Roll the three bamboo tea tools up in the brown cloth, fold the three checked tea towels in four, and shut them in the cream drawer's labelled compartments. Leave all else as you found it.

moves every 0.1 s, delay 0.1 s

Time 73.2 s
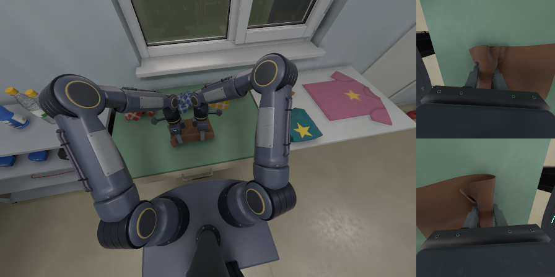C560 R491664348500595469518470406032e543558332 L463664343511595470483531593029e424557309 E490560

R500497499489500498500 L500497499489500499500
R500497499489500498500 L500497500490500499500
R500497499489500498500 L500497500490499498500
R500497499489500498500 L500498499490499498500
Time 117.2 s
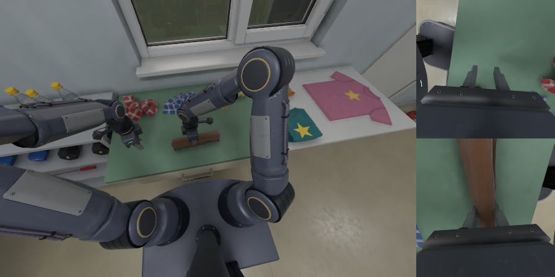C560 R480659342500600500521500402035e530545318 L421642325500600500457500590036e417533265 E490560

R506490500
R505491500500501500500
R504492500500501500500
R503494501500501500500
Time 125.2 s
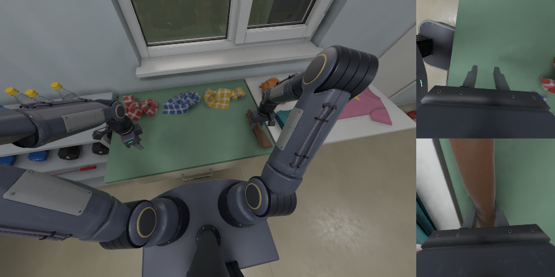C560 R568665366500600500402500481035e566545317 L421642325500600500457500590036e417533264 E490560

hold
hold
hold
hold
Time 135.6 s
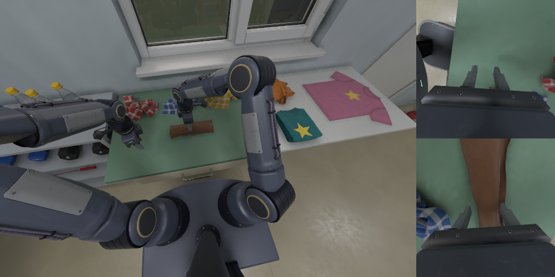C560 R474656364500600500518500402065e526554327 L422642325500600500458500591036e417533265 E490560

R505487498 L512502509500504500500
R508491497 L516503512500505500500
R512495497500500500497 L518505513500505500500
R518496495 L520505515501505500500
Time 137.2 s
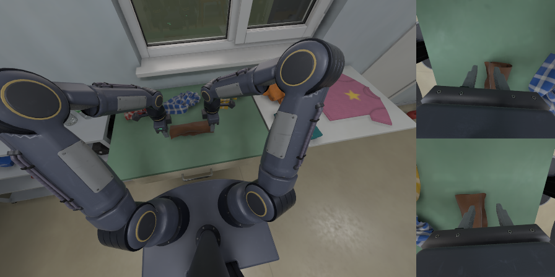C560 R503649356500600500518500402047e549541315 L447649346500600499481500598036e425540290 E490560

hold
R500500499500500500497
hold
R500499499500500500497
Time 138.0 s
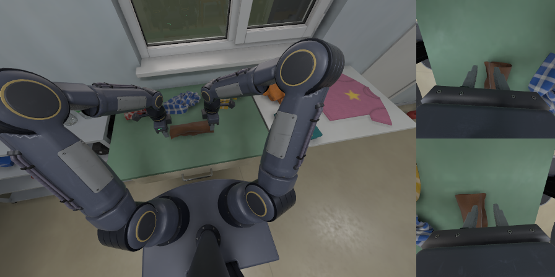C560 R503649356500600501518500402034e549541315 L447650346500600500482500598036e425540290 E490560

R501512499502500500500 L505511500502500500500
R500514499502500501496 L506514500502500500500
R500516499502500501500 L506516500503500501500
R501517499503500500500 L506517500503500501500
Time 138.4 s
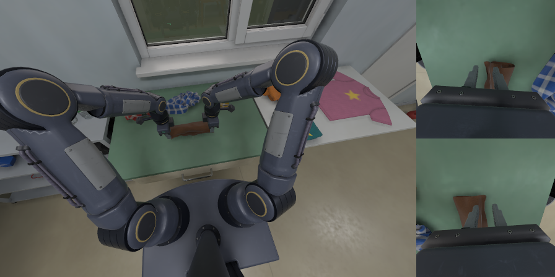C560 R503655356499600503518503402030e547542317 L449655346500600503482497598032e426541292 E490560

R501517499503500500500 L506517499503500500500
R501515499502500500500 L505516499502500500496
R500513499 L504513500
R500510499501500501500 L503510499501500500500
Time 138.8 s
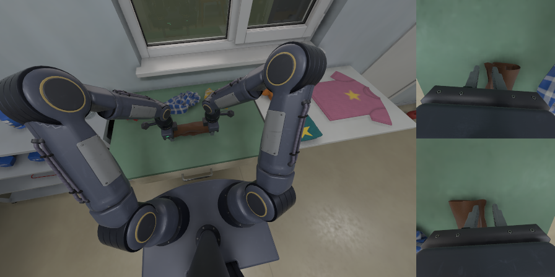C560 R504662356499600506518506402030e544544319 L451662346499600506482494598028e429544297 E490560

R500508499 L501507499
R501505499501500500500 L501506499
R500504499 L500504500
R500502500500500500494 L500502500500500500495
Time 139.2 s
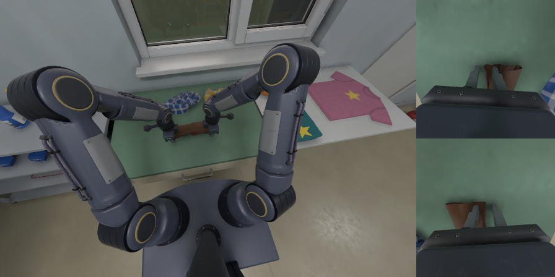C560 R504666356499600507518507402030e543546321 L452666346499600507482493598028e430545299 E490560

R500501501 L499501500
R500500502500500500493 L499500501500500500493
R499500502 L499500502
R499500502 L500500502500500500493
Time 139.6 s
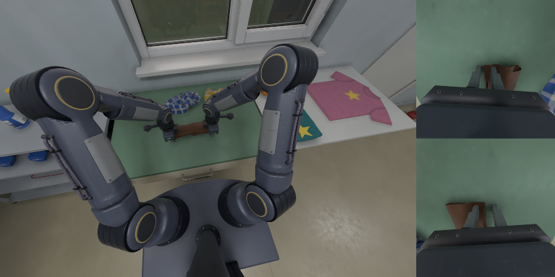C560 R503666357499600507518507402024e542546322 L451666347499600507482493598021e430546300 E490560

R500500502500500500493 L500500503
R500500502 L500499502501500500495
R500500502500500500494 L500499502
R500500502 L500500502500500500497
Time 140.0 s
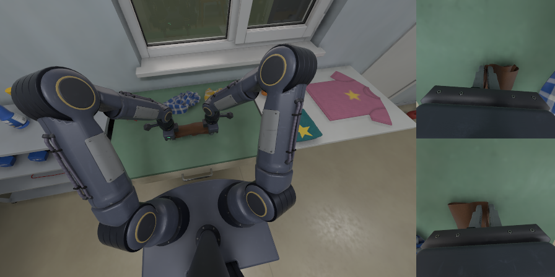C560 R503666358499600507518507402010e542547322 L451666348499600507482493598008e430546300 E490560

R500500502500500500497 L500500502
R500500502 L500500501500500500505
L500500500
hold
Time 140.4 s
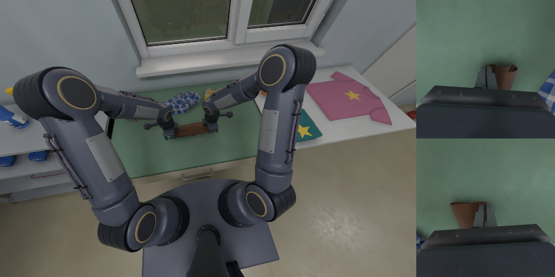C560 R503666359499600507518507402004e542547323 L451666349499600507482493598002e430546301 E490560

R500500499500500500497 L500500500500500500497
hold
R500500500
hold
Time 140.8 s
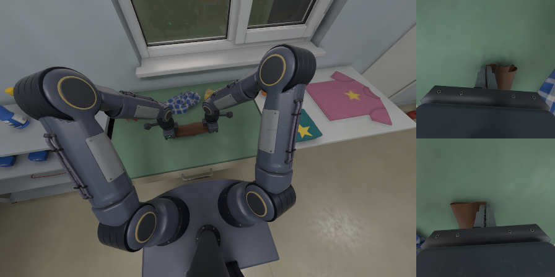C560 R503666359499600507518507402002e542547323 L451666349499600507482493598001e430547301 E490560

hold
R500500499500500500504
L500500499500500500504
hold
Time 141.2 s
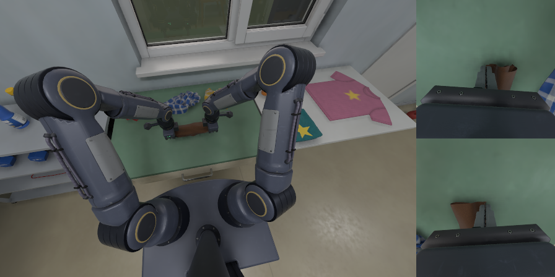C560 R503666359499600507518507402002e542547323 L451666349499600507482493598001e430547301 E490560

hold
hold
hold
hold
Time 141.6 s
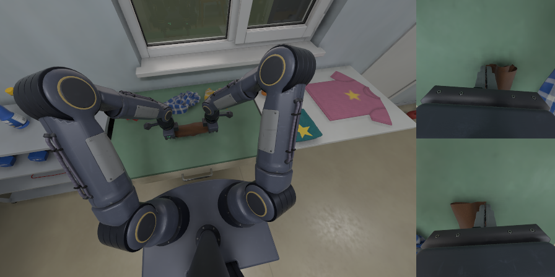C560 R503666359499600507518507402002e542547323 L451666349499600507482493598002e430547301 E490560

hold
hold
R500498500 L500497499
R500495500 L500494500
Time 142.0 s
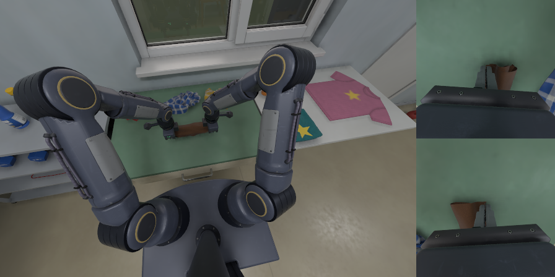C560 R503666359499600506518507402002e542547323 L451666349499600507482493598002e430547301 E490560

R500491500 L500491500499500500500
R500489500499500500500 L500489500
R500488500 L499488501499500500500
R500487500498500499500 L499487501499500500500
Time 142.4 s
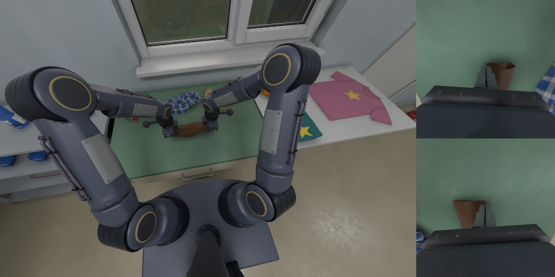C560 R503662359499600506518506402002e544546322 L451662349499600506482494598002e429545299 E490560

R500487500 L499487501498500500500
R500487501499500500500 L500488501
R499488502499500500500 L500488503499500500500
R499487504498500500500 L499487504499500500500
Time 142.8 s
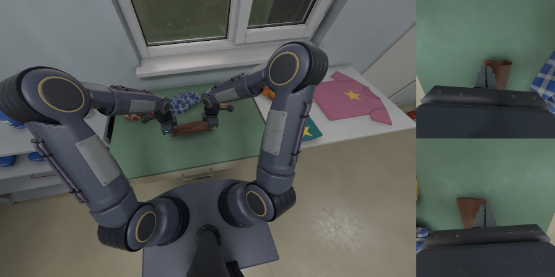C560 R503657360499600504518504402002e546545320 L451657350499600503482497598002e428544297 E490560

R499487506498500500500 L498487506498500499500
R499487508498500500500 L499487508498500499500
R498488509 L499487509
R498488510499500499500 L499488510499500500500
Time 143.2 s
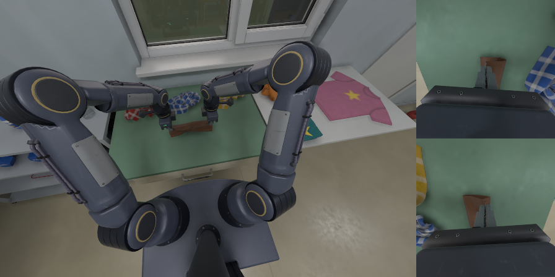C560 R502652363500600501518501402002e547545320 L450652354500600501482499598002e427544296 E490560

R498489510 L498489510
R498490510 L498491510
R498491511 L498491511
R498492513 L498491512
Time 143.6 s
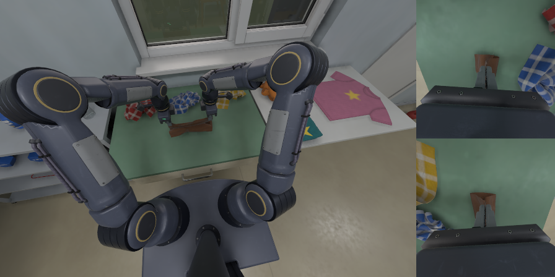C560 R501647368500600500518500402002e547545320 L449647358500600500482500598002e427544297 E490560

R498493513 L498492513
R498493512 L498493512
R499494509 L498495509
R499496506 L498496506
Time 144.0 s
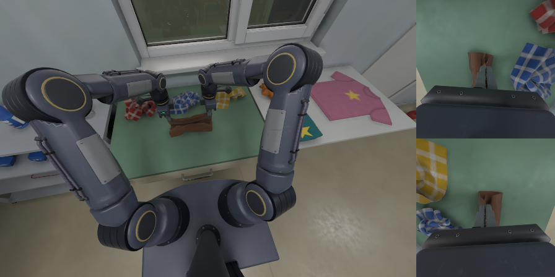C560 R500644374500600500518500402002e546547322 L448644364500600500482500598002e427546299 E490560

R499497503 L499497504
hold
hold
hold
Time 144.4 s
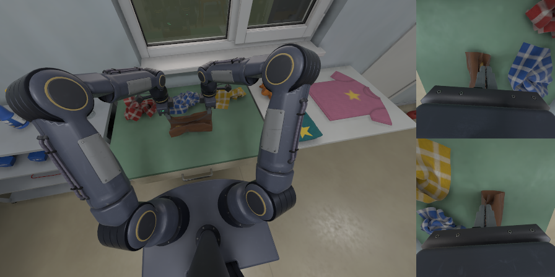C560 R500643375500600500518500402002e545547323 L448644366500600500482500598002e427547300 E490560

hold
hold
R501499498 L500498498
R501497497 L500497497
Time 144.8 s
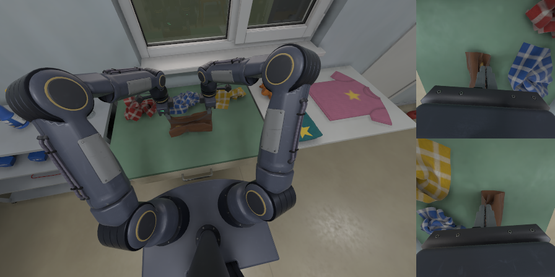C560 R500643375500600500518500402002e545547323 L448643365500600500482500598002e427547300 E490560

R501496497 L501496496
R500495496 L501495496
R501494495 L501494495
R501493495 L501493495
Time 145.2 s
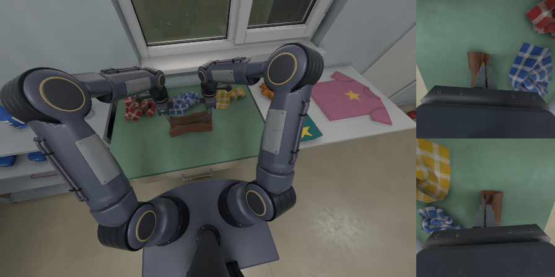C560 R500642374500600500518500402002e546547322 L448642364500600500482500598002e427546299 E490560

R501493495 L501493495
R501493495 L500493495
R502492494 L500493494
R502492494 L501493494
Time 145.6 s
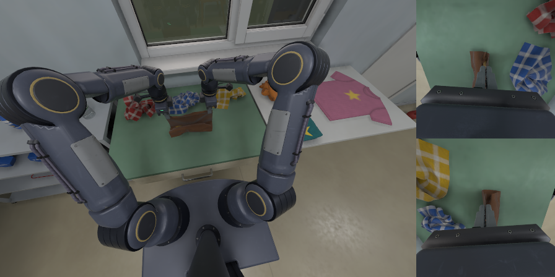C560 R501639372500600500518500402002e547545320 L448639362500600500482500598002e426544296 E490560

R501493495 L501493495
R501494496 L501493496
R501494496 L500494496
R501495496 L500495496
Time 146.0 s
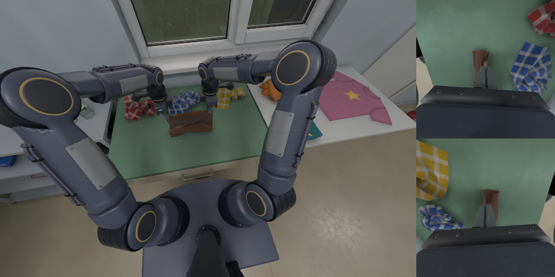C560 R501636370500600500518500402002e548543318 L449636361500600500482500598002e426542294 E490560

R501496497 L500496496
R501497497 L500497497
hold
hold
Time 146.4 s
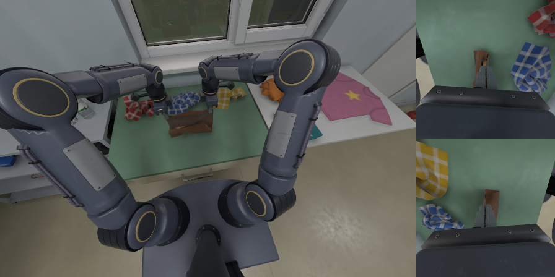C560 R501635369500600500518500402002e549542317 L448635360500600500482500598002e426542293 E490560

hold
R500499498 L501498498
R501498497 L501497497
R501496496 L501496496
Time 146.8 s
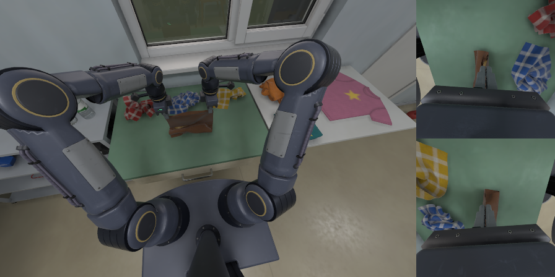C560 R501635369500600500518500402002e549542316 L449635359500600500482500598002e426541292 E490560

R501495495 L501496495
R501495494 L501496494
R501495494 L501495494
R501494494 L501494493
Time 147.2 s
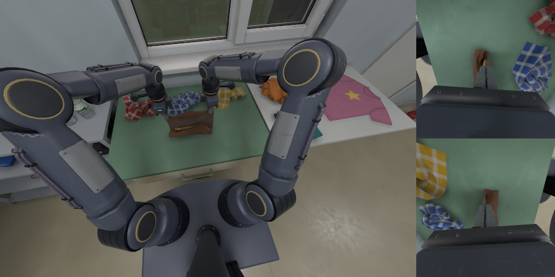C560 R502633367500600500518500402002e550541315 L449633357500600500482500598002e426540291 E490560

R501494493 L501494493
R501494493 L501494493
R501493493 L501493493
R501493493 L501493493
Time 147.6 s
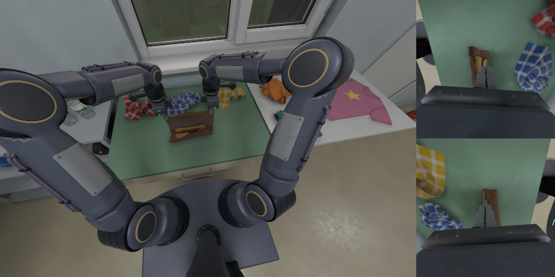C560 R502631365500600500518500402002e551540313 L449631355500600500482500598002e425539288 E490560

R502494493 L501494493
R502495493 L502495493
R501495494 L502495494
R501495495 L501495495
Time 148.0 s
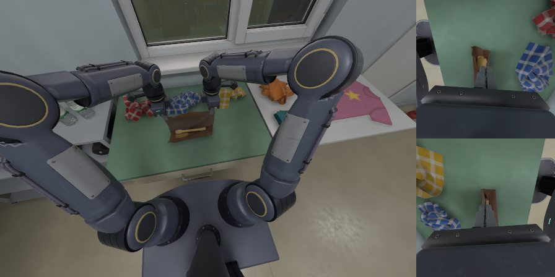C560 R503629362500600500518500402002e552538310 L450629352500600500482500598002e425538285 E490560

R501496496 L500496495
R501497496 L501497496
R501497497 L501497497
R500498498
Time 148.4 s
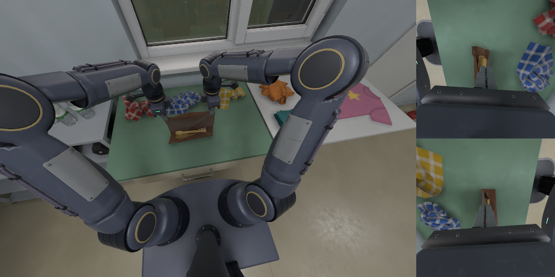C560 R503627361500600500518500402002e553537309 L450627351500600500482500598002e425537284 E490560

hold
hold
hold
hold
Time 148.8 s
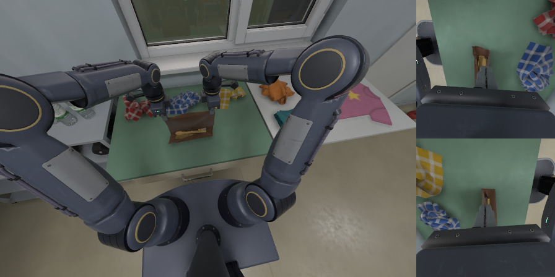C560 R503627361500600500518500402002e553537309 L450627351500600500482500598002e425537283 E490560

hold
hold
R500500500 L500500500
R500501500 L500501500
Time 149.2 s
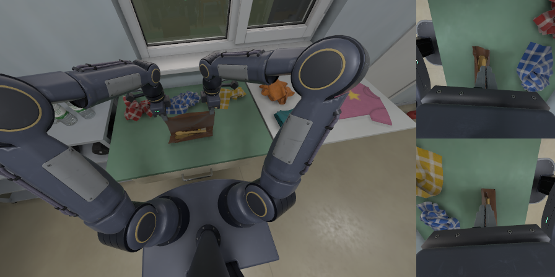C560 R503627361500600500518500402002e553537309 L450627351500600500482500598002e425537283 E490560

R500503501 L500502501
R500503502 L500503502
R499503503 L500504503
R499504503 L500504503
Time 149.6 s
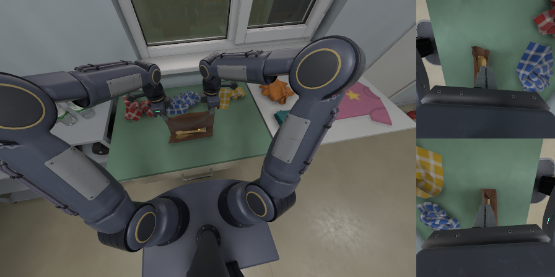C560 R503628362500600500518500402002e552538310 L450628352500600500482500598002e425537284 E490560

R499504503 L499504503
R499503504 L499503504
R499503506 L499503507
R499504509499500500500 L499504509499500500500
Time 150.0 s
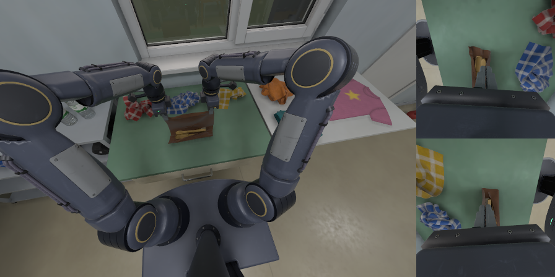C560 R502630364500600500518500402002e551539311 L450630354500600500482500598002e425538287 E490560

R498504513 L498504512
R497504516498500500500 L497503516498500500500
R497503518498500500500 L496504518
R497504519498500500500 L496505519498500500500
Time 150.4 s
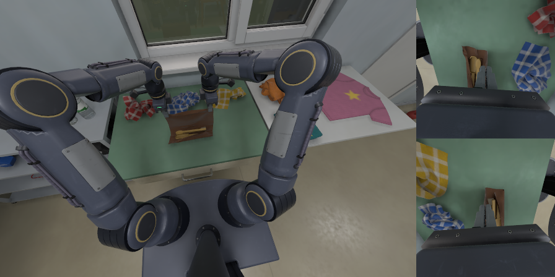C560 R501632370501600498518497402002e549542316 L449632360500600498482502598002e426541292 E490560

R497505519 L497505519498500499500
R496506519499500499500 L497505519
R496507519498500499500 L497507519499500500500
R497509518 L496509518498500500500
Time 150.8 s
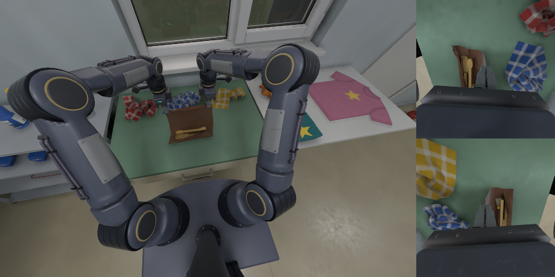C560 R499635379501600495518495402002e545548323 L447635369501600495482505598002e427547300 E490560

R497511519499500500500 L496511519
R497512519498500500500 L497512519499500500500
R497514519498500500500 L497514519498500500500
R497515518499500500500 L497515518
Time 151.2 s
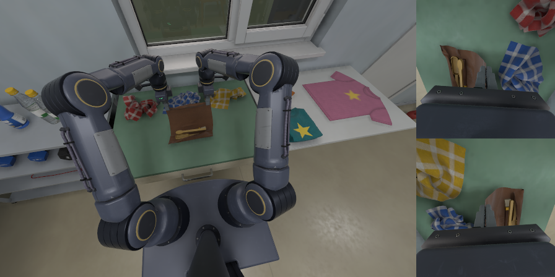C560 R498640387502600492518492402002e541555330 L446640377501600492482508598002e429554308 E490560

R497515516499500500500 L497515516499500500500
R497515514 L497515514499500500500
R498515512499500499500 L497515513499500500500
R498515511499500499500 L498515511499500500500
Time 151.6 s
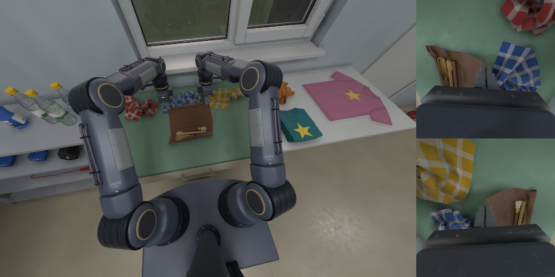C560 R497647394502599490518490402002e537564336 L444647385502599490482510598002e430563316 E490560

R498516511499500500500 L498516510499500500500
R498517510499500500500 L498518510499500500500
R498518510499500500500 L498518510499500500500
R498517509 L499517509499500499500
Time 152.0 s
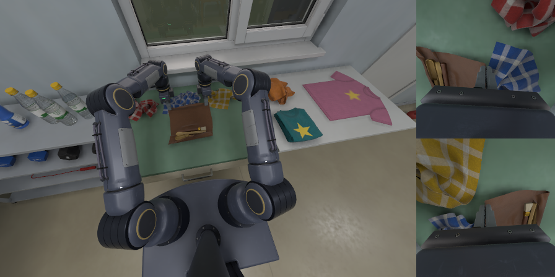C560 R496654399502599488518488402002e533573341 L443655390502599488482512598002e432572321 E490560

R499515507499500500500 L499515507
R499513505 L499513505499500500500
R500509504 L499509504
R500505502500500500510 L500505502500500500510
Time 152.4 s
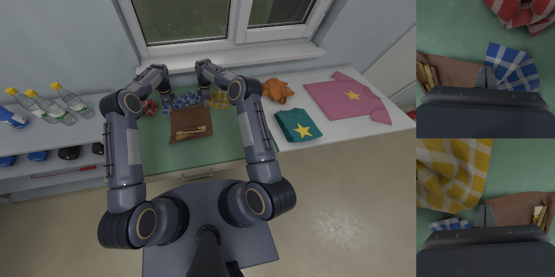C560 R495661402502599487518486403002e530581344 L443661393503599486482514597002e433580325 E490560

R500502500500500500506 L500502500500500500506
R500500499500500500515 L500500499500499500515
hold
L500499499
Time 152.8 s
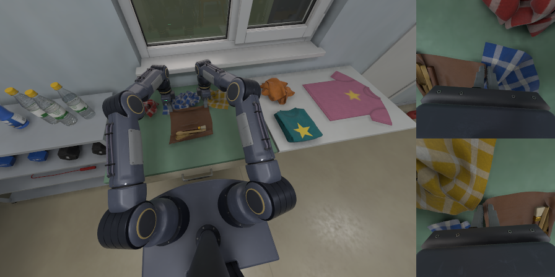C560 R495662403502599486518486403005e529583344 L443662393503599486482514597005e434583326 E490560

hold
hold
hold
R500500499500500500507 L500499499500500500507
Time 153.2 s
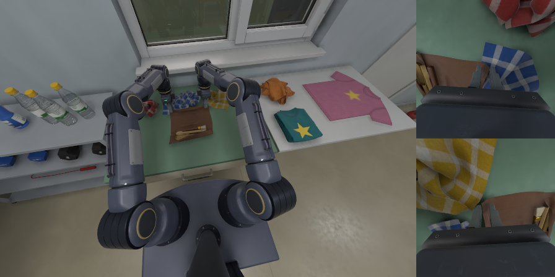C560 R495662403503599486518486403017e529583344 L443662393503599486482514597017e434583326 E490560

hold
R500499499
R501495499 L500496499
R500492499501500500504 L500492499501500500504
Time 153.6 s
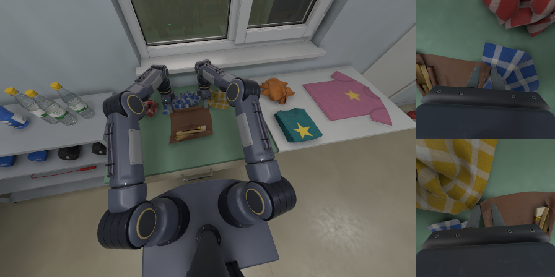C560 R495662403503599486518486403024e529583344 L442662394503599486482514597024e434583326 E490560

R500487500 L500487500
R500484501501500500500 L500484500501500500500
R501481501 L500482501502501500500
R501481500502500500500 L500482501
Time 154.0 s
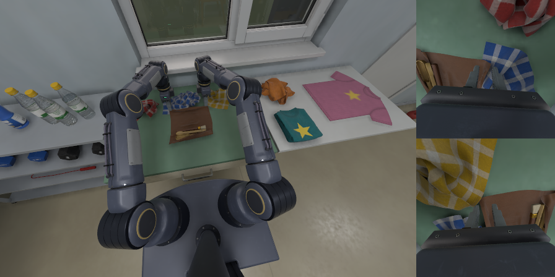C560 R495657404503599488518487402028e529581343 L442657394503599487482513597028e434580325 E490560

R500484500 L499483500501500501500
R500488500501500501500 L499487499501500501500
R502492496501500501500 L500492495502500500500
R504494489502500500504 L501494489502500500504
